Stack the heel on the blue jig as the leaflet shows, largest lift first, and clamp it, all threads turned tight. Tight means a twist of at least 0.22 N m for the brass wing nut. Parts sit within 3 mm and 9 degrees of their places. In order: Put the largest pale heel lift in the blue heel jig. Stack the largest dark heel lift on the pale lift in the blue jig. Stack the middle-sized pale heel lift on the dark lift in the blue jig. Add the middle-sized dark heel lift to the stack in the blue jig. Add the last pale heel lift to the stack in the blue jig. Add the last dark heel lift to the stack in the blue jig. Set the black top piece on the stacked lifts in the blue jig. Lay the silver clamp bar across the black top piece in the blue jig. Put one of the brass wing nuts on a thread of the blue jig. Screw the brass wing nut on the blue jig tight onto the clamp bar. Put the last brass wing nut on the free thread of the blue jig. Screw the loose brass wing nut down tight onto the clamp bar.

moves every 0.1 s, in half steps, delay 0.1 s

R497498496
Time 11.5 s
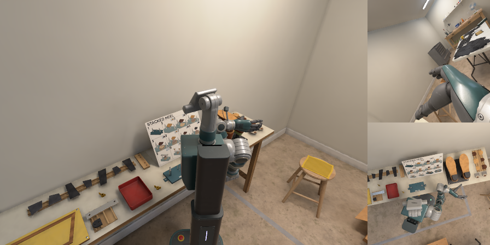C532 R604658513570512571572490431096t515488623i521606624m504606625r487607622l472604602e572733474

hold
Ri501500500r500489501l500498501
R498500499i502500500m501500500r500458494l502476507
Ri502500500m502500500r502437467l506446496
Rm502500500r503449447l507439468
Rr502476456l505461455
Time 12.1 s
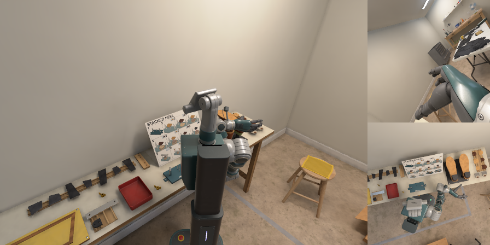C532 R604658513570512571572490431096t515488623i523605624m505606625r488563614l474577609e572733474

Rr501496479l501489465
Rl500501483
Rr500500498
Rr500501496l501500497
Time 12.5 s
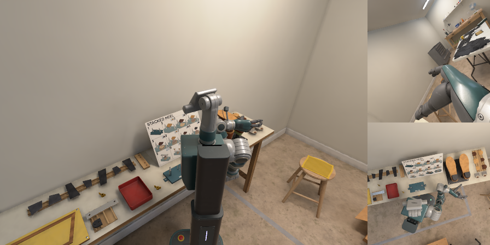C532 R604658513570512571572490431096t515488623i523606624m506606625r490539570l478539563e572733474

R501496498499500497500
R503492499497502492500r500500498
R507486499495504487500r500500499
R511480501493506481500
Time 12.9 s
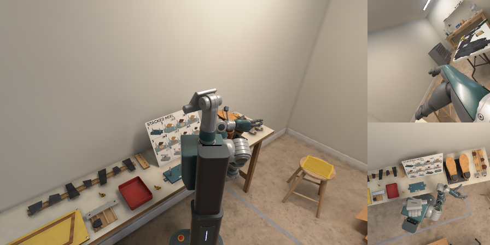C532 R605658513570512570571488431096t515488623i523606624m506606625r490540567l479539560e573733474

R514476502491508478500
R516472503487510472500
R516466503485512466500
R518460504483514461500
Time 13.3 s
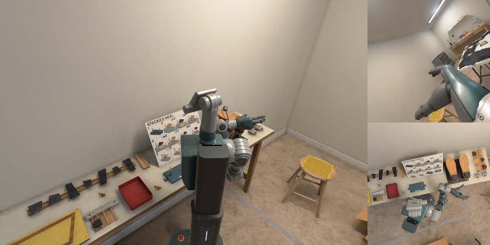C532 R608653514575505566564472429096t515488623i523606624m506606625r490540566l479539560e580732473

R517454506482516458500
R516450508480518455500e583480484
R515446511477520451500
R514442513475524446500
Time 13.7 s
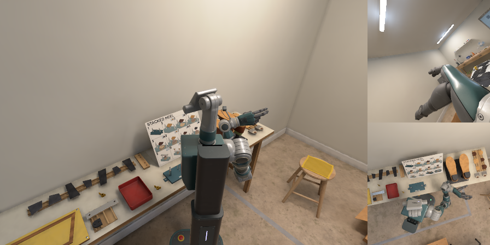C532 R612644515582491557545447428096t515488623i523606624m506606625r490540566l479539560e593730470

R510440516472526442500
R504438520470528441500
R500438524469530439500e599442470
R496436527468534436500e601432466
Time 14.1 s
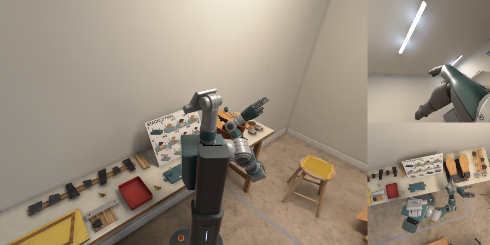C532 R615629519583467545502421438096t515488623i523606624m506606625r490540566l479539560e616720464

R494436531469536434500e598422463
R491438533469538434500e589416463
R486442538468540433500e585406461
R483442541470544433500e581398461
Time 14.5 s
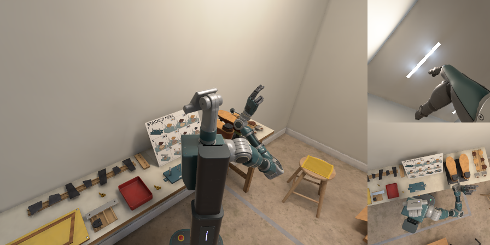C532 R614617524574443535458419459096t515488623i523606624m506606625r490540566l479539560e630708459

R482444542471546431500
R483446545474546430500
R482448547476548431500e550380464
R481450549477548432500e541374466
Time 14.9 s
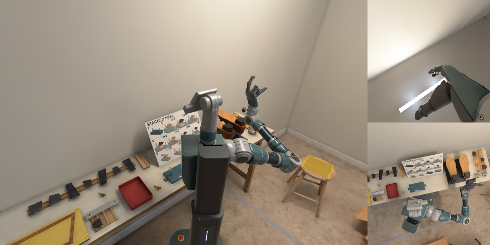C532 R610605533552419529417445495096t515488623i523606624m506606625r490540566l479539560e644687452

R479450548479548432500e531370468
R479452548481548433500e520368472
R478452547485548435500
R478450547486546436500e497376483
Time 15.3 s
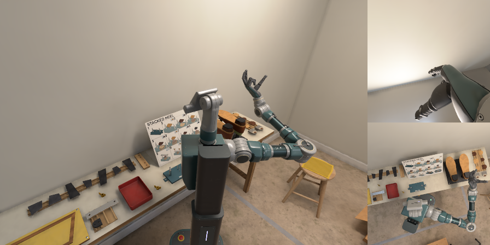C532 R606595543520406529406490532096t515488623i523606624m506606625r490540566l479539560e650661446

R477448544490544438500e488382483
R478450541492544438500
R474450536495542440500
R473450534495540445500
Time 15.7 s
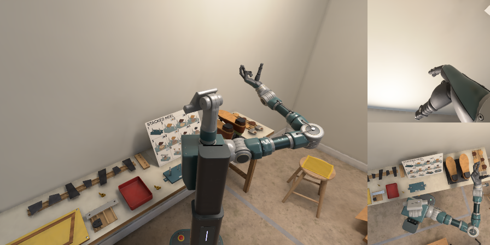C532 R601585553489407535426531559096t515488623i523606624m506606625r490540566l479539560e648636443

R470450530496536447500
R467452527499534451500
R465454521500532453500
R465458521500528458500
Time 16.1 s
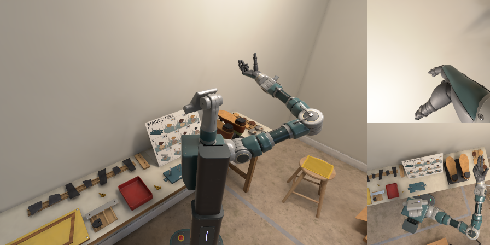C532 R594576560465417543460555574096t515488623i523606624m506606625r490540566l479539560e641616442

R465460517501526461500
R464464514502522463500e452436499
R468466511502520468500e454444498
R471470510502518472500e458454500
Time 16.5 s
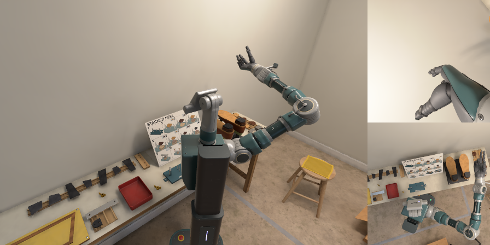C532 R586568565450430551494561579096t515488623i523606624m506606625r490540566l479539560e629600442

R472476507504514478500e466466501
R475482506502512481500e472474502
R480484504502510486500e479480501
R484488501503506490500e486486502
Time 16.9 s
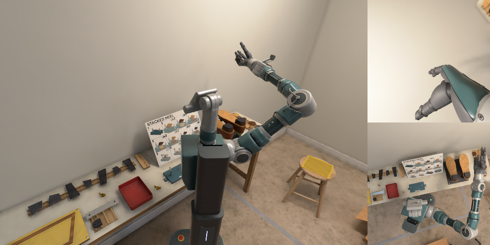C532 R582564567446436554510560580096t515488623i523606624m506606625r490540566l479539560e624595443

R489492499501504494500e491492500
hold
R497498496500500500500
R497500496
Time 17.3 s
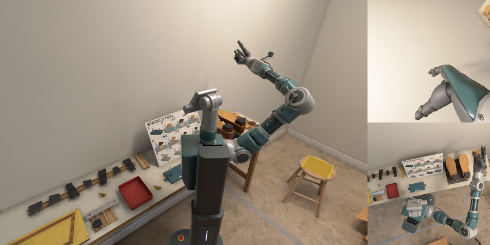C532 R580562568445438556515559580096t515488623i523606624m506606625r490540566l479539560e622593443

hold
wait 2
R495500496
R494500495
R492498494
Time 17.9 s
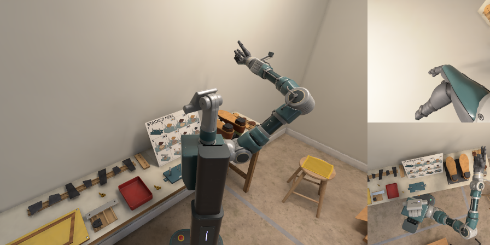C532 R580563568444438556515559580096t515488623i523606624m506606625r490540566l479539560e622593443

hold
hold
hold
R499500497
R505502498499502502500
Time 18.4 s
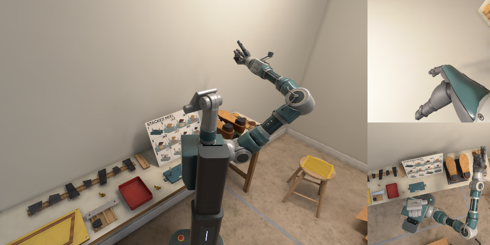C532 R579562567444438556515559580096t515488623i523606624m506606625r490540566l479539560e623593443

R516504499495508506500
R532510498490514511500
R546516496487520514500
R563524493482526518500
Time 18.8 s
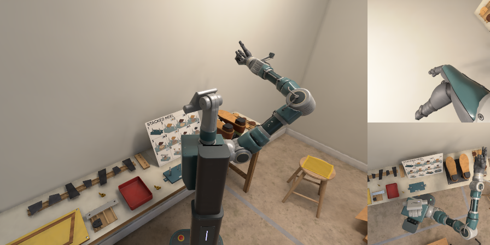C532 R583564568450438560516562577096t515488623i523606624m506606625r490540566l479539560e623594442

R576536490475532524500e510508474
R586548483472538526500e515514474
R594562476467540531500e518518471
R597574464464544534500e517518468
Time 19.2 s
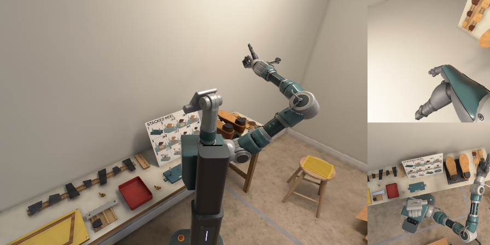C532 R599571567473443578521575562096t515488623i523606624m506606625r490540566l479539560e625595437

R597586451460546536500e518520467
R588600436456546537500e518522467
R581610423452546535500e520526467
R569614411450544536500e520526467
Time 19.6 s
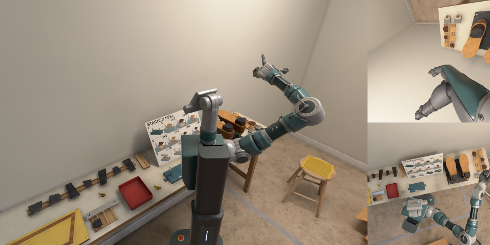C532 R621589559512464593515593534096t515488623i523606624m506606625r490540566l479539560e629599430

R555616400448544535500e519528469
R539612390447540532500e517528473
R526606386445538527500e517530475
R515594385446532525500e517528479
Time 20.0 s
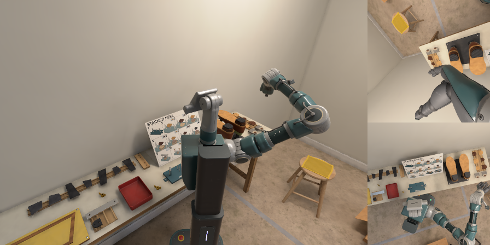C532 R634614539543504590496600498096t515488623i523606624m506606625r490540566l479539560e632605423

R505582387448528521500e516526481
R500566394452524517500e515524483
R496556403456522514500e511522485
R492542414462518510500e510520489
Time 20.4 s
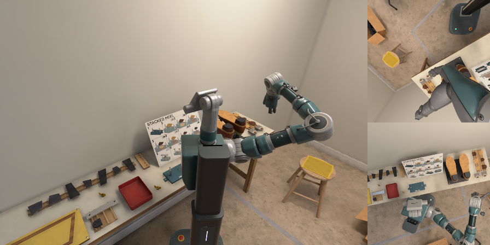C532 R637632516556540572478591466096t515488623i523606624m506606625r490540566l479539560e635610419

R492530429467512509500e508518493
R494520444475508506500e507516495
R494514462482506505500e506512496
R495506478490504502500e505508498
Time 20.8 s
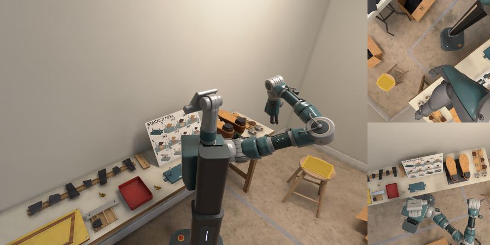C532 R636640501558559556468580449096t515488623i523606624m506606625r490540566l479539560e637614417

R497502492
hold
hold
hold
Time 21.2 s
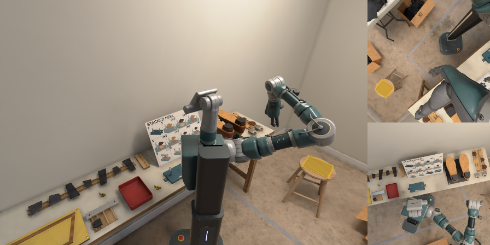C532 R636641498559562552467577446096t515488623i523606624m506606625r490540566l479539560e637614416

hold
hold
R499498502
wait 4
B499498503
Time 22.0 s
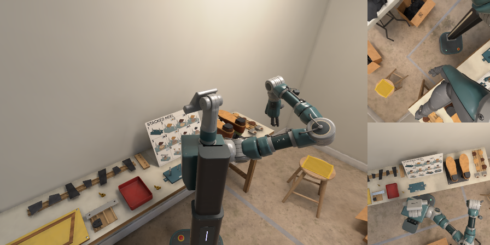C532 R636641498559562552467577446096t515488623i523606624m506606625r490540566l479539560e637614417

B498494509
B497488517
B495483523
R500500500 B494479529
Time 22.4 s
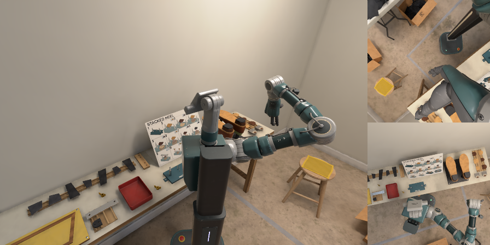C532 R636641501557562554468577445096t515488623i523606624m506606625r490540566l479539560e639614418

B493475535
B492470541
B491466546
B490463551
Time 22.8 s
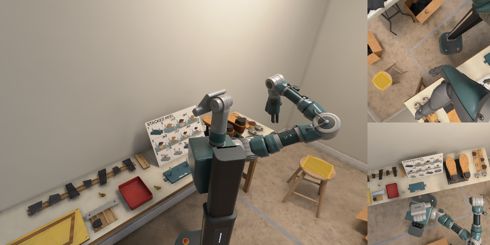C532 R638641509551562559474577442096t515488623i523606624m506606625r490540566l479539560e649614427

B490460556
B490457561
B489453565
B488451569
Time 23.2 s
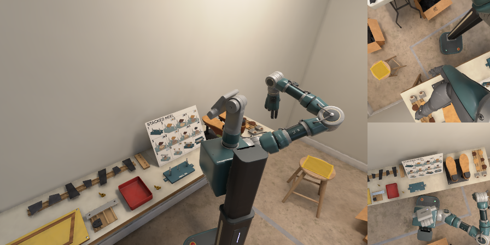C532 R639641523541562567484577439096t515488623i523606624m506606625r490540566l479539560e662614443

B488448572
B488447574
B487445576
B487444577
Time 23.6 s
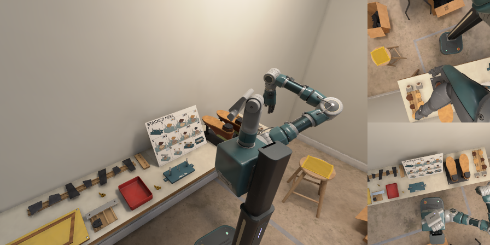C532 R637641543525562574498577436096t515488623i523606624m506606625r490540566l479539560e678614473

B487443578
B487444578
B487444579
B487445578
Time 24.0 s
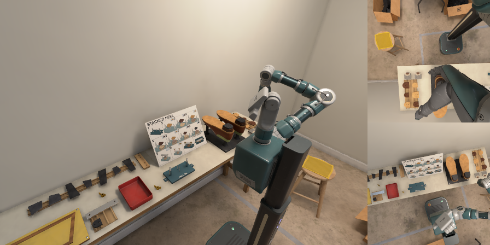C532 R632641559510562578510577437096t515488623i523606624m506606625r490540566l479539560e685614494

B487445576
B488447574
B488448571
B488451568
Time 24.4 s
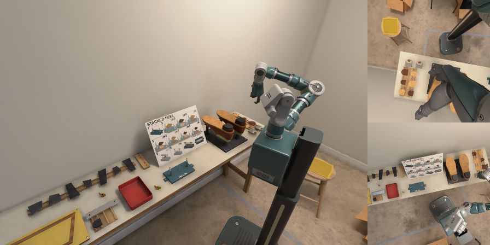C532 R622641575493562578523577441096t515488623i523606624m506606625r490540566l479539560e688614523

B488453565
B489456562
B490459557
B491463552
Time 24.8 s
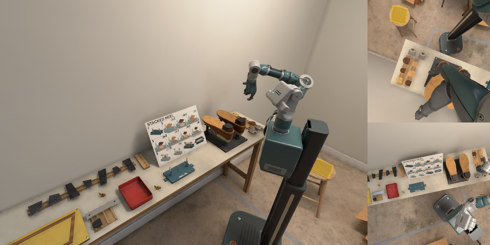C532 R611641586479562576534577446096t515488623i523606624m506606625r490540566l479539560e685614548

B491467546
B492471541
B493475535
B494479529
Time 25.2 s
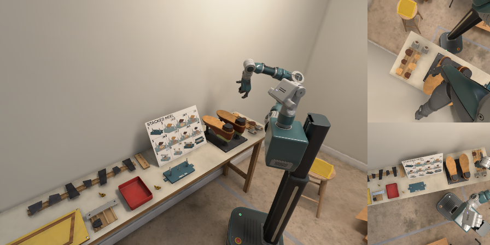C532 R603641593470562573540577451096t515488623i523606624m506606625r490540566l479539560e680614566

B495484523
B497488517
B498493510
hold
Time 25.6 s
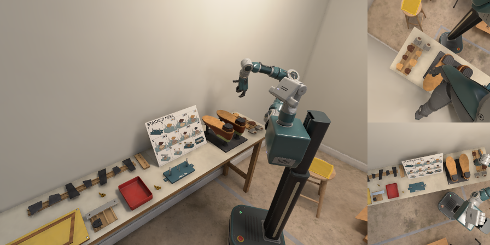C532 R598641596466562571543577453096t515488623i523606624m506606625r490540566l479539560e677614575

hold
hold
hold
hold
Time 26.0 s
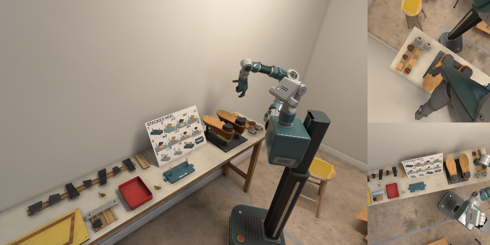C532 R598641596466562571543577454096t515488623i523606624m506606625r490540566l479539560e677614576

R503508504496506498500t500504501i500493501m500496500e504490491
R508520506493516497500t500509501i500487501m500491500e504478482
R516540517486532493500t500511501i501486501m500488500e498482490
R523558526477544493500t500512500i501495500m500488500e490500506
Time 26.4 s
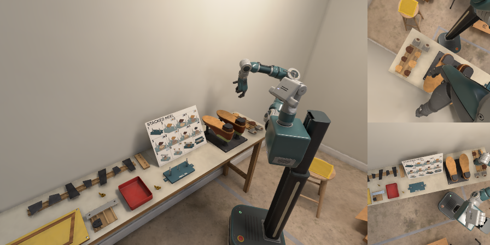C532 R599644597471565571541575448088t515494624i523595626m506600625r490540566l479539560e677612574

R527576535468554493500t500505500i500497500m500495500e490516517
R532584540465560494500i499500500m500499500
R534586541465564499500t500507501i500495500m500497500r500500499l500500499
R536584541465564503500t500502500i500499500m500498500r500501500
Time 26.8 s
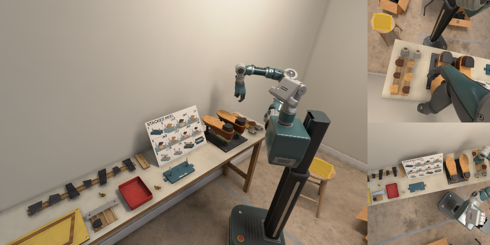C532 R606660605500580560518559421075t515501624i523591626m506593625r490540566l479539560e675613576

R537584542466564506500t500505500i500499500m500498500e510534516
R539586543466562510500t500498500i500501500e513532511
R539586543469562514500l500500501e520540510
R541588544469564518500t500498500e525546508
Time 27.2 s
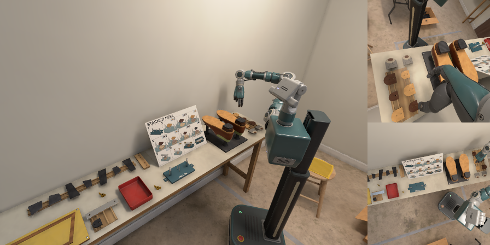C532 R614678613516593534477537410070t515505625i523589626m506590625r490541566l479539559e677620579

R541588544472564522500r500499500
R542590542475562524500
R540592537480554524500
R536596531485548522500
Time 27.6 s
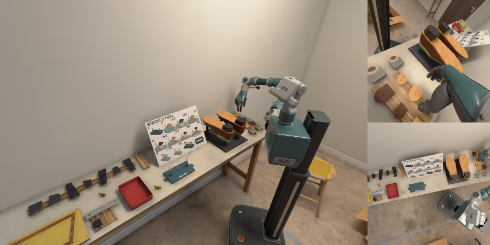C532 R622696621511599508436513424071t515504625i524589626m506590625r490540566l479539560e682628580

R527598522490536515500
R518592513495524511500e513560511
R508572506497512505500
R502548501
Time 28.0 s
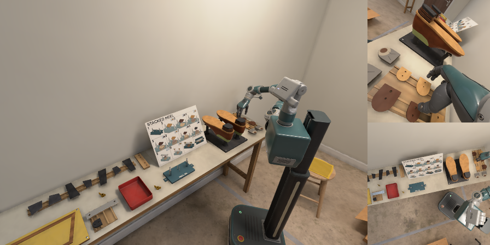C532 R627716626501600500419500441071t515504625i524589626m506590625r490540566l479539560e686637580

R501524498
hold
R499500497
hold
hold
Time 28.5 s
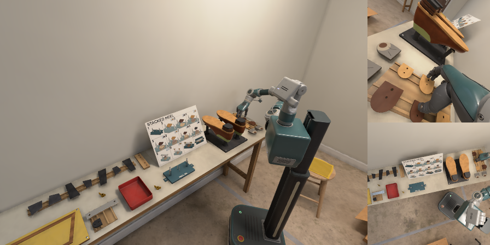C532 R627720626500600500419500441071t515504625i524589626m506590625r490540566l479539560e686641581

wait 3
R486498493
R473498487500498500500
R463498485500496500500
R465496485
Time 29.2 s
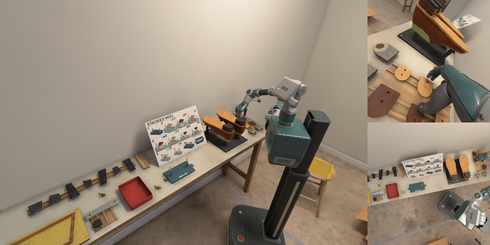C532 R624720624500600500420500441071t515504625i524589626m506590625r490540566l479539560e686641582

R477498489500498500500
hold
hold
hold
hold
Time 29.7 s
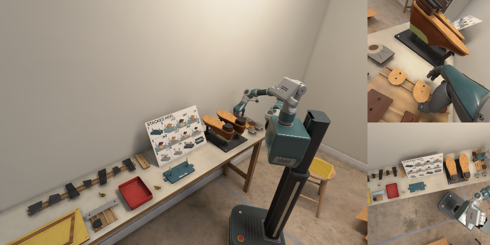C532 R620720623500600500420500439071t515504625i524589626m506590625r490540566l479539560e684641583

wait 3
R501516498500498500500
R502534496
R499540497
R499532497
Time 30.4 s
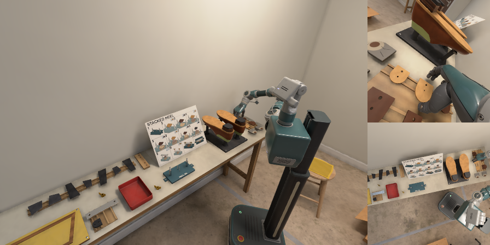C532 R620725623500600500421500439071t515504625i524589626m506590625r490540566l479539560e683643584

R499522497
R499514497
R499506497
hold
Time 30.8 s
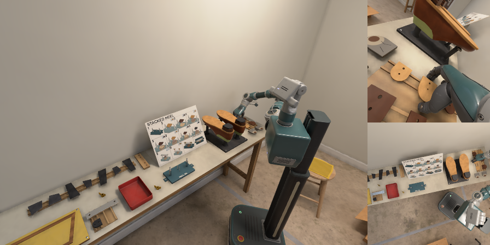C532 R620729623500600500421500439071t515504625i524589626m506590625r490540566l479539560e682644585

hold
R499500497
R499502497
hold
R501502498
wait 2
R499498497
R499494497
hold
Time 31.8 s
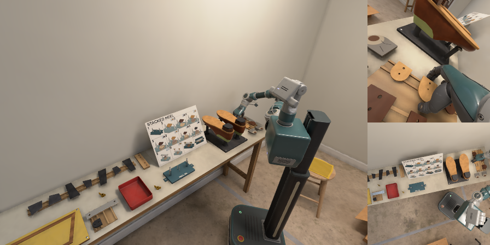C532 R620729623501600500421501439071t515504625i524589626m506590625r490540566l479539560e682644585

hold
hold
Rt500502500i500498500m500497500
Rt500504500i500496500m500495500
Rt500504500i500496500m500495500
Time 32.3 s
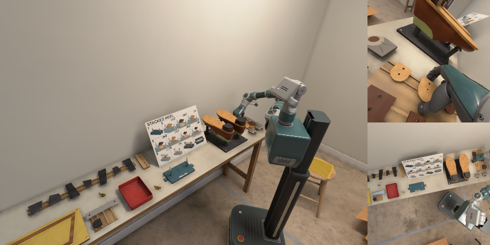C532 R620728623500600500421500439069t515505625i524589626m506589625r490540566l479539560e682644584

Rt500504500i500496500m500495500
Rt500504500i500496500m500495500
Rt500504500i500496500m500495500
Rt500504500i500496500m500495500
